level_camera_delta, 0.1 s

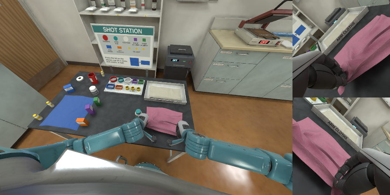R 180 556 188, 0 100 0, 22 0 98, 0, tips 18 44 122, 21 56 123, 4 45 124. L -13 557 231, 0 100 0, -22 0 -98, 0, tips 15 -54 122, 21 -63 125, 4 -60 123. Base. Camera 608, 0 78 63, 100 0 0

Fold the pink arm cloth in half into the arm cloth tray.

R501485500500500500500t502526486i499485493m500491494 L502485500500500500500t504472484i498522491m501504498 B500500500
